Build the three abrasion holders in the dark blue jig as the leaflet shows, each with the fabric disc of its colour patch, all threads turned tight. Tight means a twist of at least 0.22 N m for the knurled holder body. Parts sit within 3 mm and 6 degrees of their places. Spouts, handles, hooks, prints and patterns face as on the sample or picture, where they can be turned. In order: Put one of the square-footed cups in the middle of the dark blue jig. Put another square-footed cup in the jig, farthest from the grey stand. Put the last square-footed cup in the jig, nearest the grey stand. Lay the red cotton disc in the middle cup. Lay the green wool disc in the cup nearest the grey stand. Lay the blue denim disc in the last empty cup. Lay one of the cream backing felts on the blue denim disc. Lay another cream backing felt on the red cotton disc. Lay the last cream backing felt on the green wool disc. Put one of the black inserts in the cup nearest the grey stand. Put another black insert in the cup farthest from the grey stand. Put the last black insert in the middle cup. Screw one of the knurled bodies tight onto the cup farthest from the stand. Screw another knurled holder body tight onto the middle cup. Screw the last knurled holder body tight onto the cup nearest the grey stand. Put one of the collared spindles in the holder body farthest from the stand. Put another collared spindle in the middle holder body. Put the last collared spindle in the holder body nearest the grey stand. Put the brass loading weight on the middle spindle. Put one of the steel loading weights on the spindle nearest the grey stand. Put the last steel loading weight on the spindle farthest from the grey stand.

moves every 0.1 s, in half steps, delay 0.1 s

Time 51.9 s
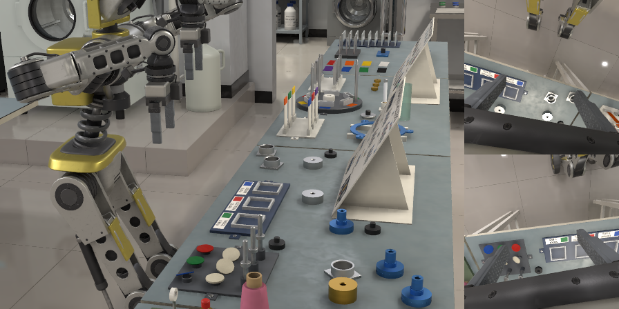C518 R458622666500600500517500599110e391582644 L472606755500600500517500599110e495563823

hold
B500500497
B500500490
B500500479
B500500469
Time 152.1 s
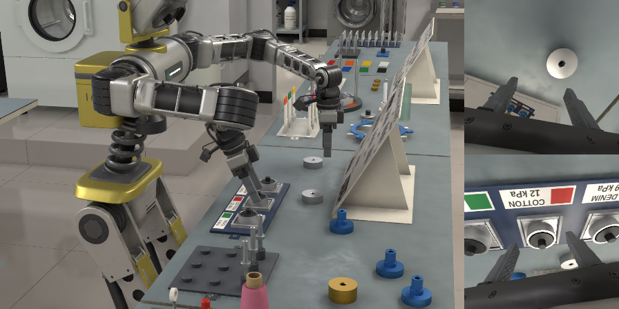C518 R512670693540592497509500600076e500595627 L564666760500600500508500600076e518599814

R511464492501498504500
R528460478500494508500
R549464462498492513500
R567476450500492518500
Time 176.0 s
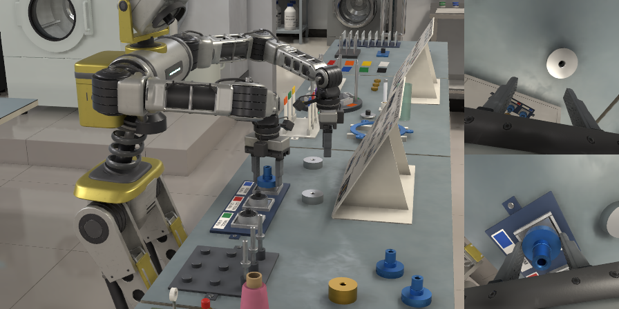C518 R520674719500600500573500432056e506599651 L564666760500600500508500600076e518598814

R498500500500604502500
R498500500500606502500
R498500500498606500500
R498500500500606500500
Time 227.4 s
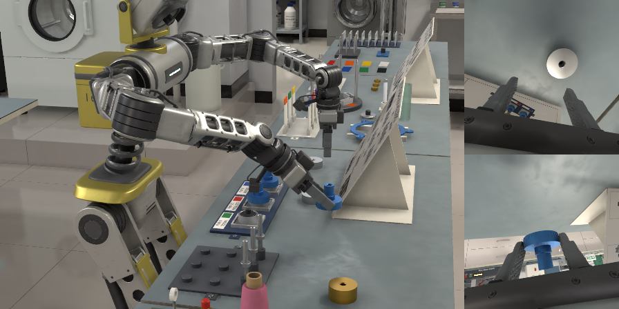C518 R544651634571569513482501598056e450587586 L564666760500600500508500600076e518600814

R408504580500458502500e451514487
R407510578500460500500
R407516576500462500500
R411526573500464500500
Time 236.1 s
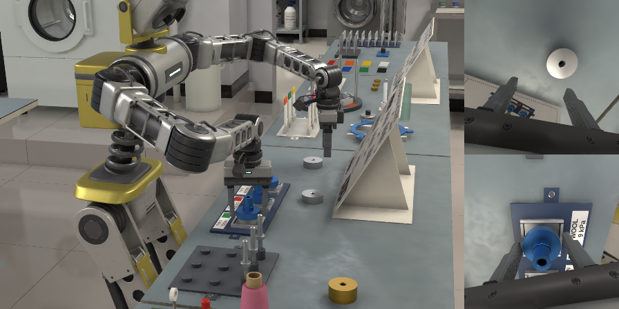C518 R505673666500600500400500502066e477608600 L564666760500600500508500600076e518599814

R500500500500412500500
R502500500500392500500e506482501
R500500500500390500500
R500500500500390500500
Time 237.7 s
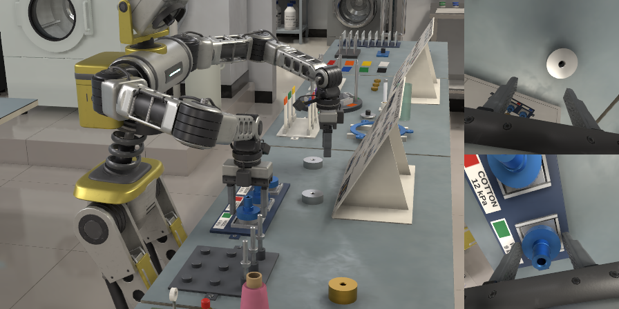C518 R505673666500600500600500491066e481596602 L564666760500600500508500600076e518599814

R500500500500390502500
R502500500500390500500
R500500500500388500500
R500500500500388500500e505482505
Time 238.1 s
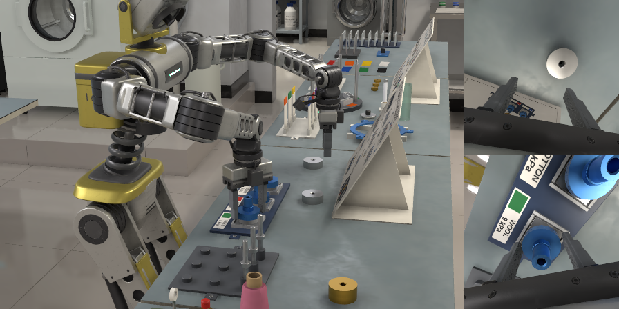C518 R506673666500600500575500566066e482593603 L564666760500600500508500600076e518599814

R500500500500390500500
R500500500500390502500
R500500500500390502500
R500500500500388500500
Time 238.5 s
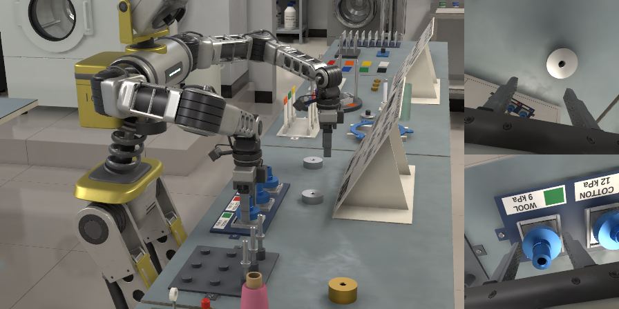C518 R505673666499600500503500600066e483590603 L564666760500600500508500600076e518599814

R500500500500388500500e505486507
R500500500500390500500
R500500500500398500500
R500498500500434500500
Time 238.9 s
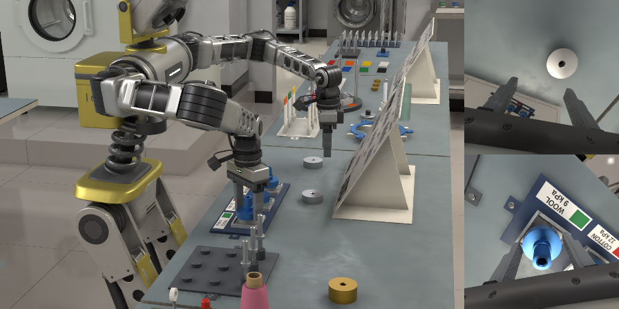C518 R506673666500600500423500564066e483588604 L564666760500600500508500600076e518599814

hold
R500500500500496500500
hold
hold
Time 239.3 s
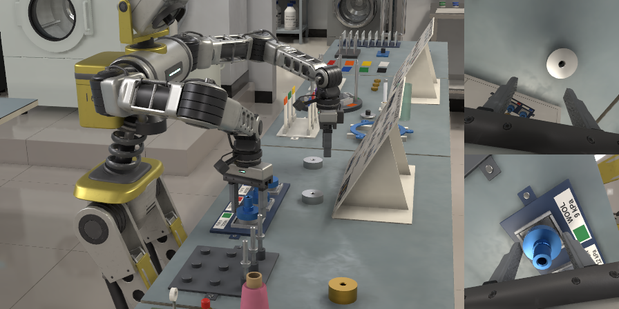C518 R506673666500600500417500555066e483588604 L564666760500600500508500600076e518599814

R500500500500502500486
hold
R500500500500500500500
hold
R500500500500508500494
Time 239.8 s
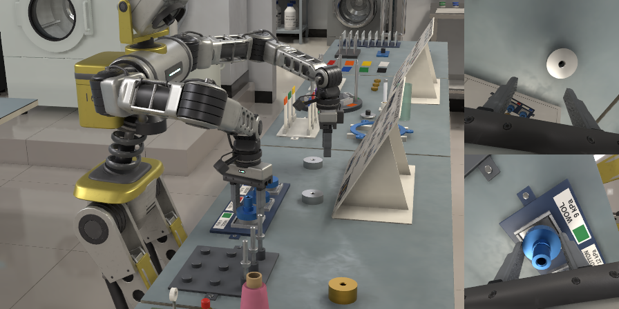C518 R505673666500600500417500556056e483588604 L564666760500600500508500600076e518599814

R500500500500546500500
R500500500500586500500e497508496
R500500500500606500500
R500500500500612500500
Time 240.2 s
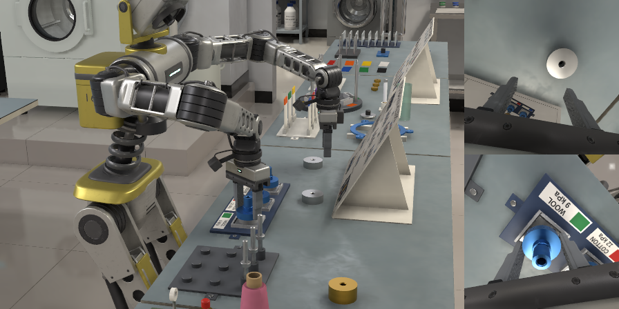C518 R505673666500600500465500594056e483589604 L564666760500600500508500600076e518599814

R500500500500612500500e497510496
R500500500500612500500
R500500500500612500500
R500500498500612500500e498506498
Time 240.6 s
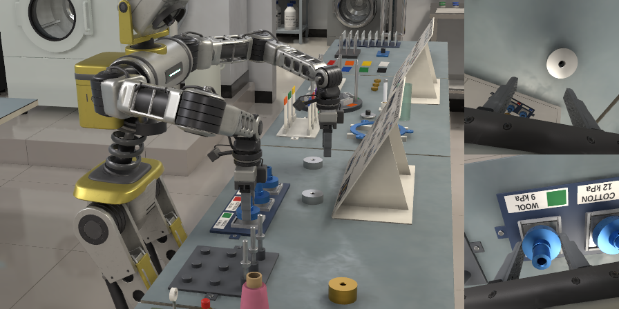C518 R505673666500600500536500593056e482592603 L564666760500600500508500600076e518599814

R500500500500610500500
R500500500500610500500
R500500500500612500500
R502500498500612500500
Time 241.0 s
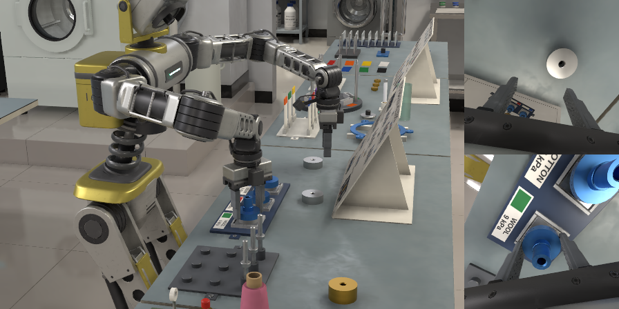C518 R505673666500600500593500537056e481594602 L564666760500600500508500600076e518599814

R502500498500612500500
R500500498498612500500e498512498
R500500500498612500500
R500500500498612500500
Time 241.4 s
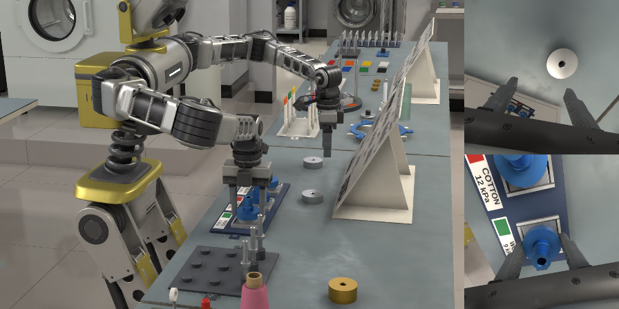C518 R505673666499600500590501457056e480598602 L564666760500600500508500600076e518599814

R500500500500612498500e495512497
R500500500500612498500
R500500500500612500500
R500500498500612500500e496512499
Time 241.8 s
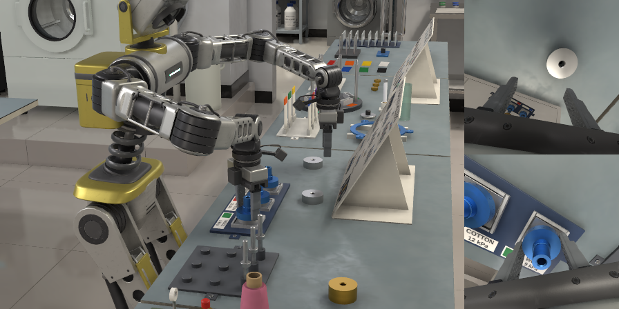C518 R505673666500600500520501402056e479601601 L564666760500600500508500600076e518599814

R500500498498612500500
R500500498498610500500
R500500498500610500500
R500500500500612500500e496512499
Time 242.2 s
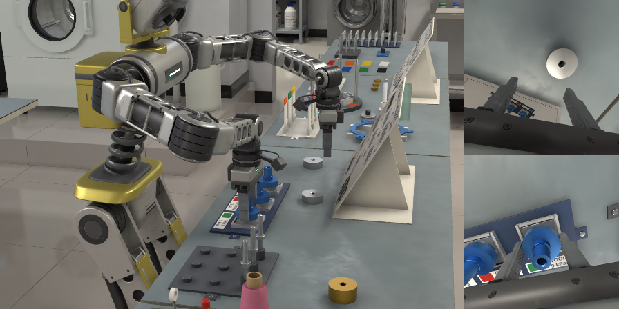C518 R505673666500600501451500413056e478604600 L564666760500600500508500600076e518599814

R500500500498612500500
R500500500498612500500
R500500500500612500500
R500500500500604500500e496512499
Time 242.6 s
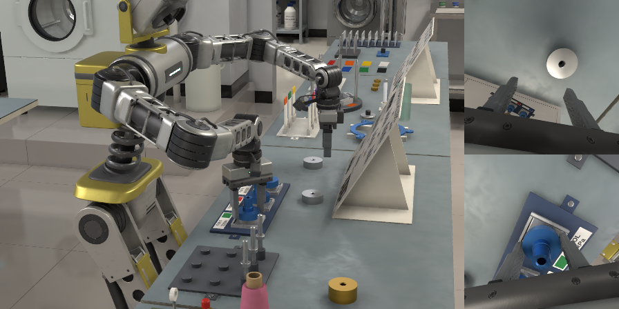C518 R505673666500600500403500478056e477608600 L564666760500600500508500600076e518599814

R500500500500566500500
hold
R500500500500504500500
hold
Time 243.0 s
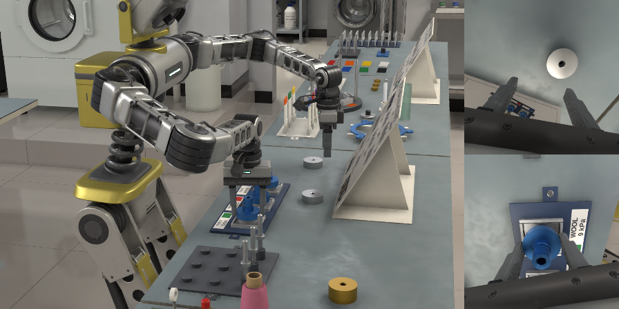C518 R505673666500600500400500507056e477608600 L564666760500600500508500600076e518599814

hold
R500500500500500500510
hold
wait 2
R500500500500492500500
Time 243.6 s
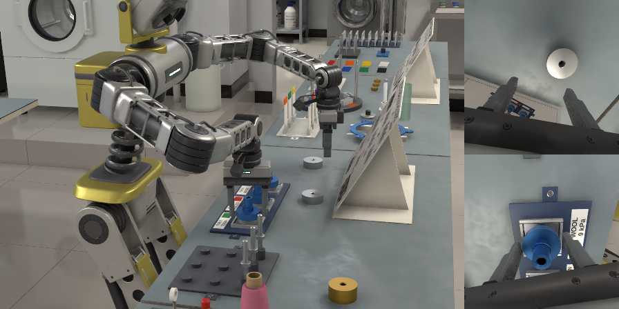C518 R505673666500600500400500507066e477608600 L564666760500600500508500600076e518599814

R500500500500454500500
R500500500500414500500
R500500500500392500500e506482501
R500500500500388500500
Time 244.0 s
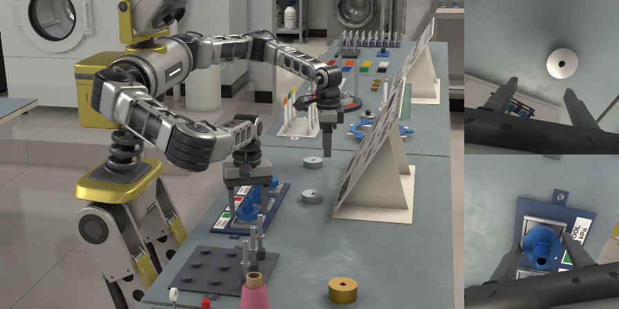C518 R505673666500600500406500465066e477606600 L564666760500600500508500600076e518599814

R500500500500388500500
R500500500500388502500e507484503
R500500500500388500500
R500500500500390500500
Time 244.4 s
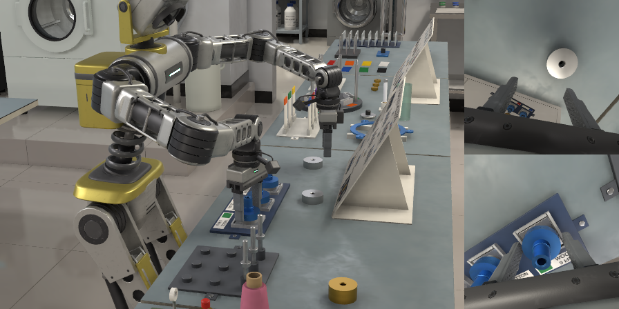C518 R506673666499600500462500407066e479603601 L564666760500600500508500600076e518599814

R500500498500390500500e507478503
R500500500500388500500
R500500500500388500500
R500500500500388500500
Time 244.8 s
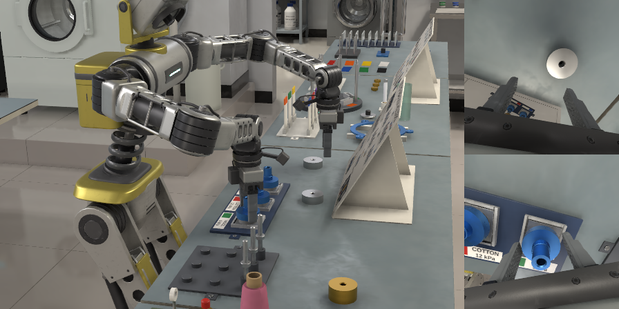C518 R505673666500600500542500409066e480599601 L564666760500600500508500600076e518599814

R500500500500390500500
R500500500500390500500
R500500500500388500500e505484503
R500500500500388500500
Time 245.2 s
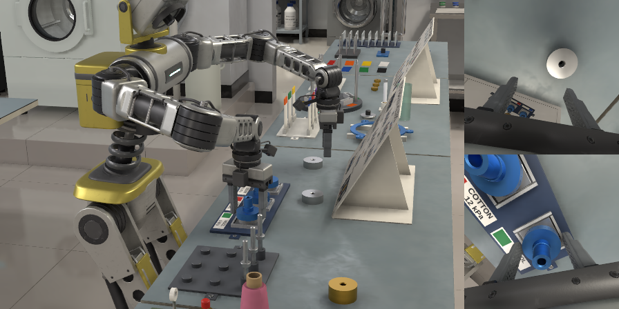C518 R505673666500600500595500469066e481597602 L564666760500600500508500600076e518599814

R500498500500388502500
R500500500500388502500e504482501
R502500500500388500500
R500500500500388500500
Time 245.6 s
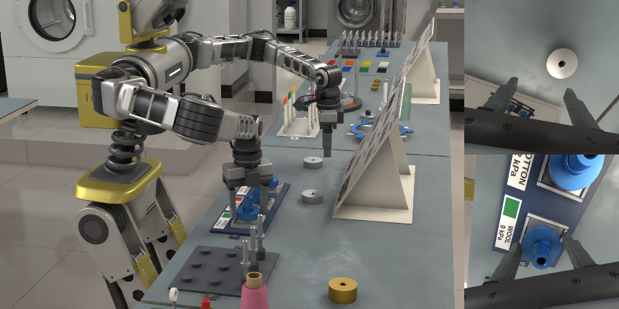C518 R505673666500600500587500549066e482593603 L564666760500600500508500600076e518599814

R500500500500390500500
R500500500500390500500
R500500500500388500500e505480505
R500500500500388502500
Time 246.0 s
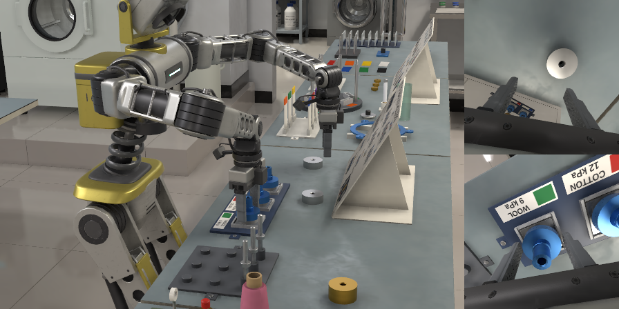C518 R506673666500600500513500599066e482591603 L564666760500600500508500600076e518599814

R500500500500388502500
R500500500500390500500
R500500500500390500500
R500500500500396500500
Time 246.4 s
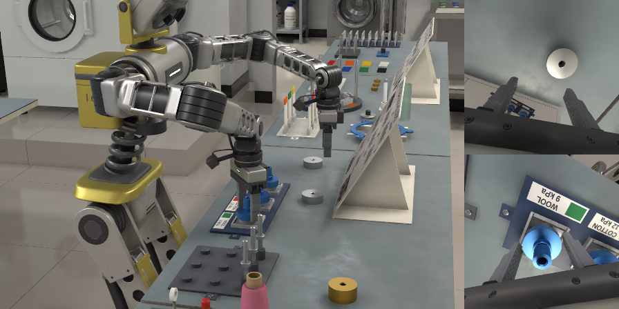C518 R505673666500600500445500584066e483589604 L564666760500600500508500600076e518599814

R500500500500434500500e503490504
R500500500500474500500
hold
hold
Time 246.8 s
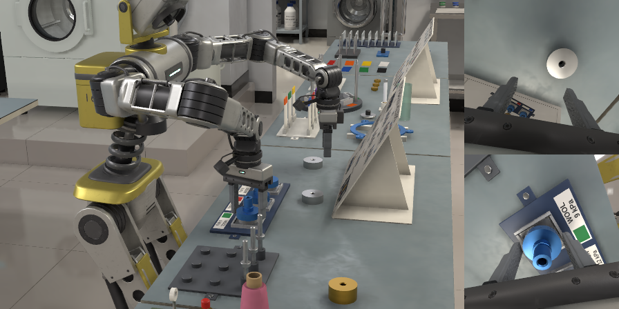C518 R506673666500600500416500555066e484587605 L564666760500600500508500600076e518599814

R500500500500502500486
hold
hold
hold
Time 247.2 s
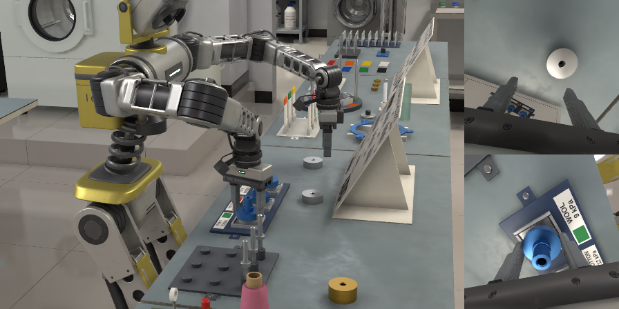C518 R505673666500600500417500555056e484587605 L564666760500600500508500600076e518599814

R500500500500508500500
R500500500500546500494
R500500500500586500500
R500500500500606500500
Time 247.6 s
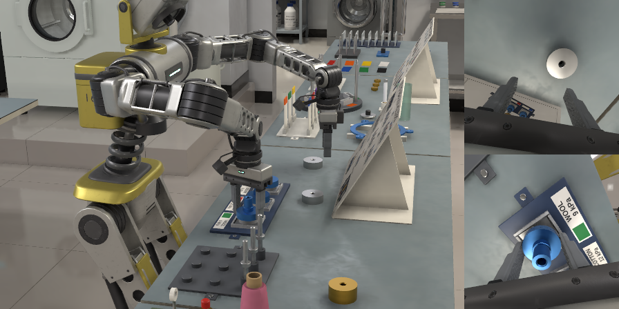C518 R505673666500600500431500573056e483589604 L564666760500600500508500600076e518599814

R500500500500612500500e497508496
R500500498500612500500
R500500498500612500500
R500500498498612500500
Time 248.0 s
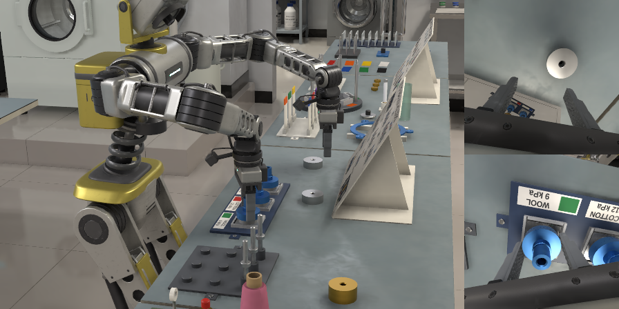C518 R505673666500600500506500600056e482591603 L564666760500600500508500600076e518599814

R500500500498612500500
R500500500500612500500e498508498
R500500498500612500500
R500500498500612500500
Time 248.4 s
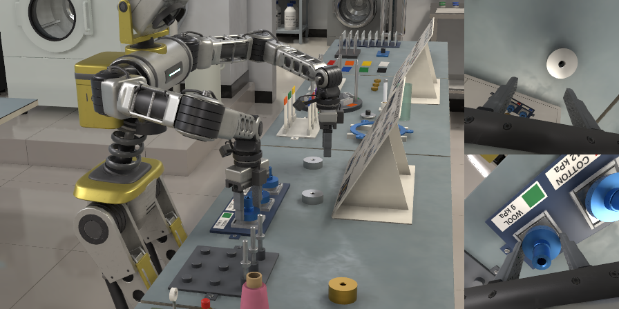C518 R505673666500600501577500563056e481594602 L564666760500600500508500600076e518599814

R500500498498612500500
R500500500498612500500
R500500500500612500500e498508498
R500500500500610500500
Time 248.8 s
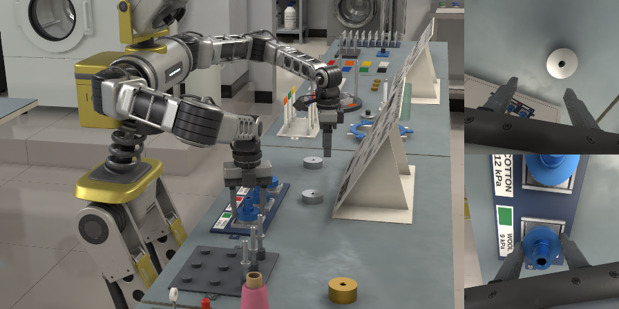C518 R505674666500600500599500486056e481597602 L564666760500600500508500600076e518599814

R500500498500610500500
R500500498500612500500
R500500500500612500500
R500500500500612500500e498512500
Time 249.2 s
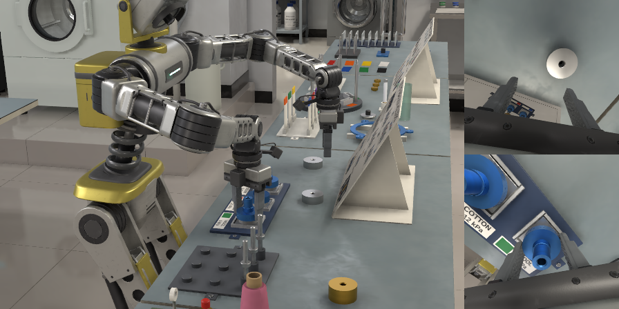C518 R505674666500600500557500418056e479600601 L564666760500600500508500600076e518599814

R500500500500612500500
R500500500500612500500
R500500500500612500500
R500500500500612500500e495510497
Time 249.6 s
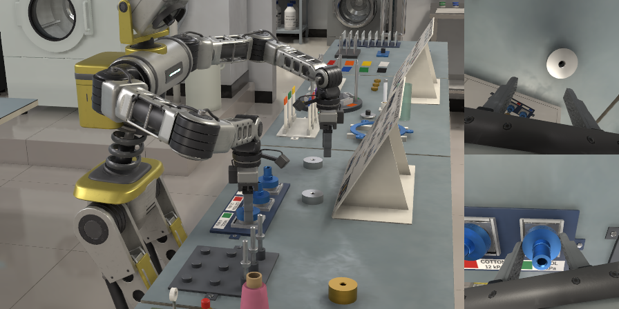C518 R505674666500600500469500405056e479604601 L564666760500600500508500600076e518599814

R500500500500612500500
R500500500500612500500
R500500500500612500500
R500500500500612500500e496514501
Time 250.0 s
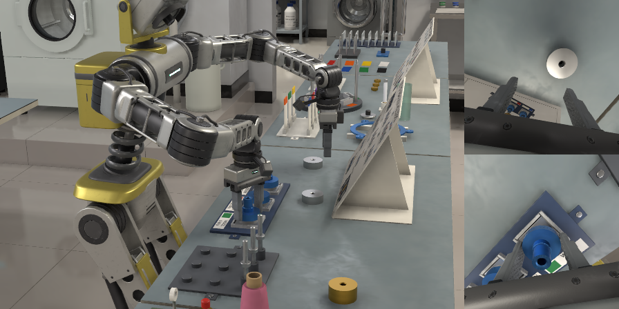C518 R505674666500600500414500449056e477607601 L564666760500600500508500600076e518599814

R500500500500604500500
R500500500500566500500
hold
hold
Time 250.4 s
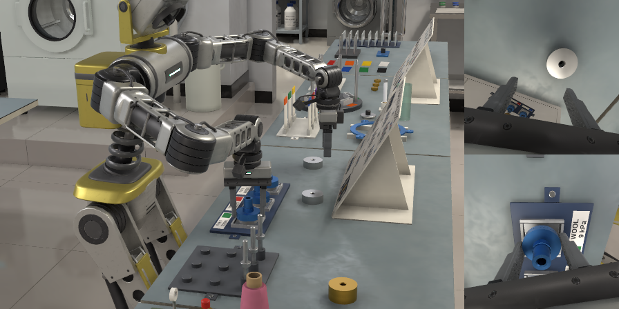C518 R505674666500600500400500507056e477609600 L564666760500600500508500600076e518599814

hold
R500500500500500500510
hold
hold
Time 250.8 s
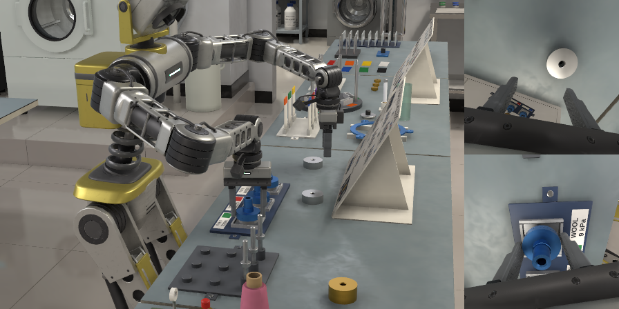C518 R505674666500600500400500507066e477609600 L564666760500600500508500600076e518599814

hold
R500500500500474500500
R500500500500432500500
R500500500500400500500e506482501
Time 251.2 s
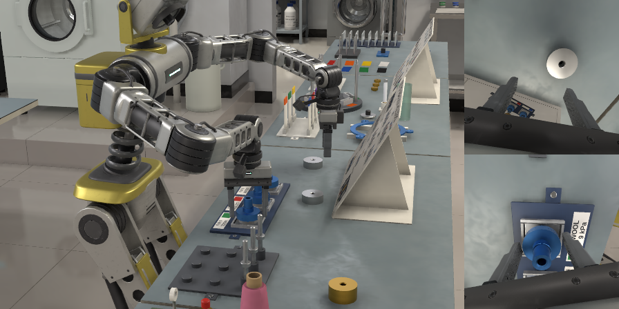C518 R505674666500600500403500475066e477608600 L564666760500600500508500600076e518599814

R500500500500390500500
R500500500500388500500
R500500500500388500500
R500500500500390500500e506480501
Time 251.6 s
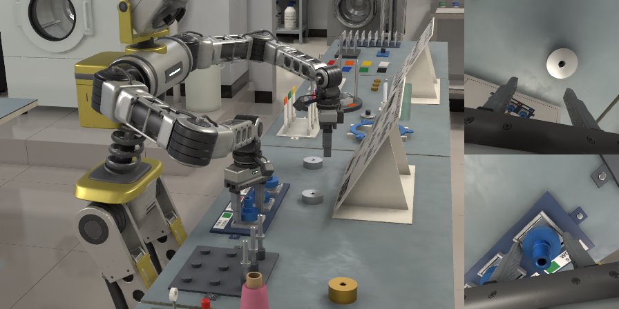C518 R506674666500600500444500417066e478605601 L564666760500600500508500600076e518599814

R500500500500390500500
R500498500500388500500
R500498500500388500500
R500500500500388500500e507482505
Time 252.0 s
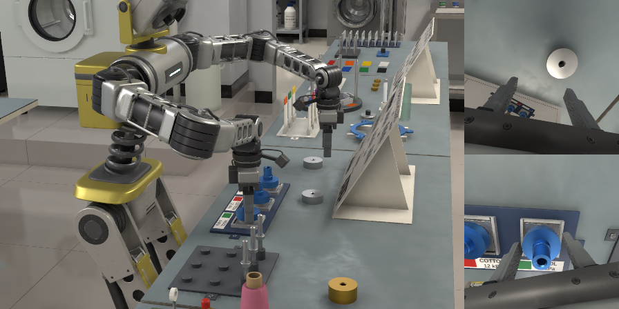C518 R505674666500600500522500403066e479601601 L564666760500600500508500600076e518599814

R500500500500388500500
R500500500500390500500
R500500500500390500500
R500500500500388502500e504484501
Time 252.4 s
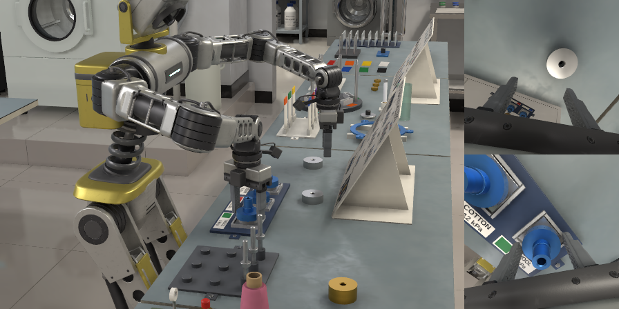C518 R505674666500600500586500450066e480598601 L564666760500600500508500600076e518599814

R500500500500388502500
R500500500500388500500
R500500500500388500500e504482501
R500500500500388500500
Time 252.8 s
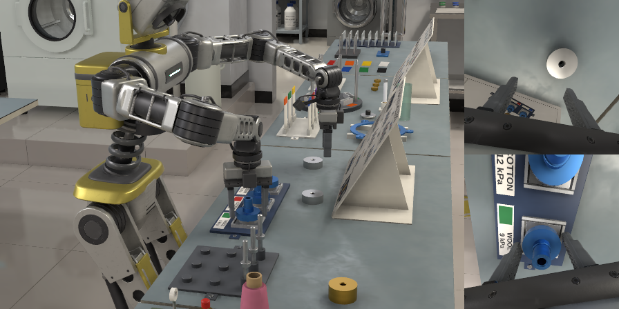C518 R505674666500600500595500530066e481595602 L564666760500600500508500600076e518599814

R500500500500390500500
R500500500500390500500
R500500500500388500500e505482505
R500500500500388500500
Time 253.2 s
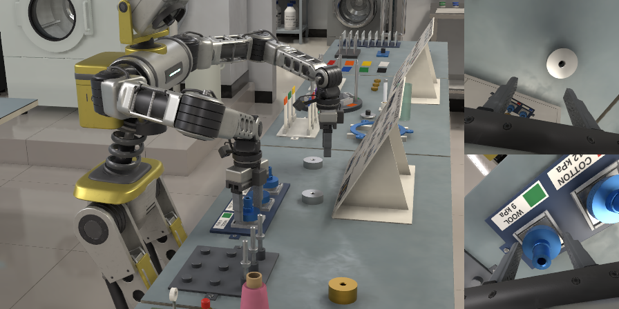C518 R505674666500600500543500590066e482592603 L564666760500600500508500600076e518599814

R500500500500388500500
R500500500500390502500
R500500500500390502500
R500500500500388500500e505486507
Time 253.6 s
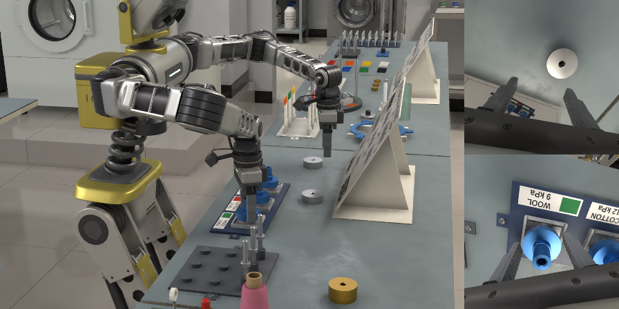C518 R505674666499600500464500593066e483590604 L564666760500600500508500600076e518599814

R500500500500388500500
R500498500500412500500
R500500500500456500500
hold
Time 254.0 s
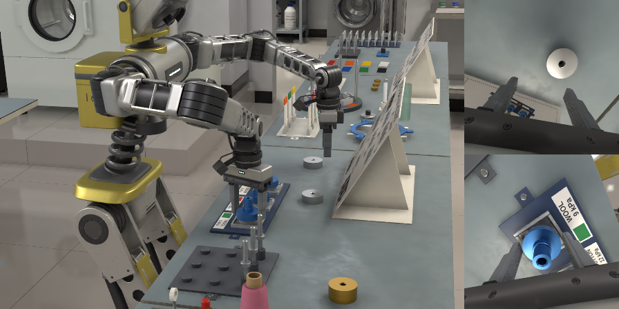C518 R505674666500600500417500556066e484587605 L564666760500600500508500600076e518599814

hold
R500500500500502500484
hold
hold
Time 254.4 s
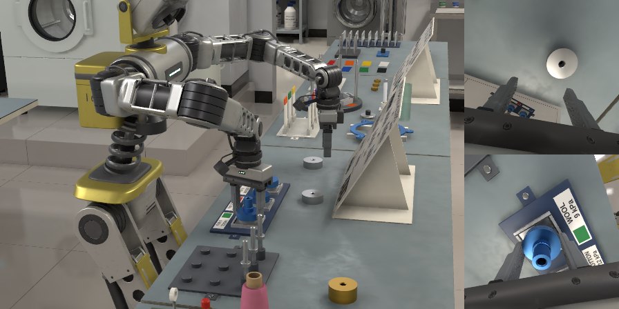C518 R505674666500600500417500556055e484587605 L564666760500600500508500600076e518599814

hold
R500500500500506500492
R500500500500540500500
R500500500500576500500
R500500500500594500500e497506496
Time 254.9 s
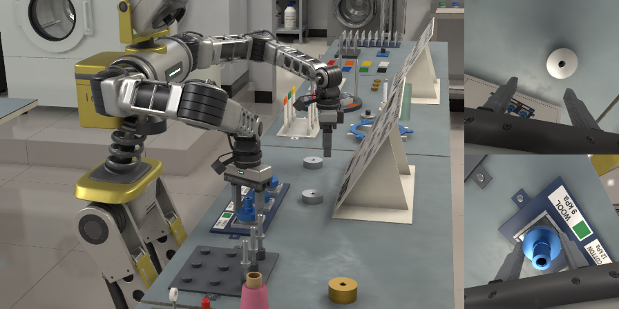C518 R505674666500600500436500577055e483589604 L564666760500600500508500600076e518599814

R500500500500598500500
R500500500500598500500
R502500498500598500500
R502500498500598500500e498506498
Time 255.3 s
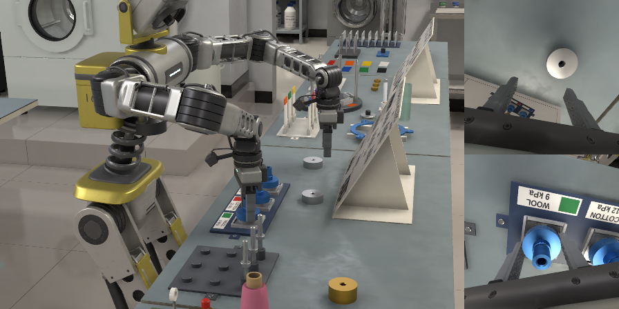C518 R505674666500600500503500600055e483591603 L564666760500600500508500600076e518599814

R500500498500598500500
R500500498498598500500
R500500498498598500500
R502500498500598500500
